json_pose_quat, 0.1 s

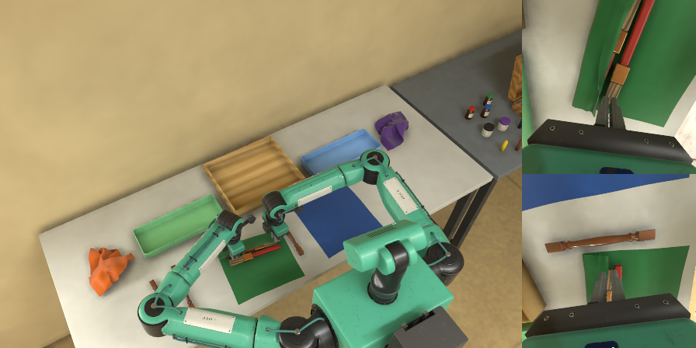R 520 74 44, 0 -2 -100, -100 -5 0, 9. L 525 245 47, 0 0 -100, -100 -5 0, 4. Base. Camera -326 536 1566, 58 -28 -77, -46 -89 -2
{"right": {"position": [0.520, 0.074, 0.044], "rotation": [0.006, 0.723, -0.691, 0.006], "gripper": 0.009}, "left": {"position": [0.525, 0.245, 0.047], "rotation": [0.001, 0.724, -0.690, 0.001], "gripper": 0.004}, "base": [0.000, 0.000, 0.000]}

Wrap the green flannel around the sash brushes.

{"right": {"position": [0.493, 0.073, 0.056], "rotation": [0.007, 0.724, -0.690, 0.006], "gripper": 0.015}, "left": {"position": [0.496, 0.251, 0.059], "gripper": 0.015}}
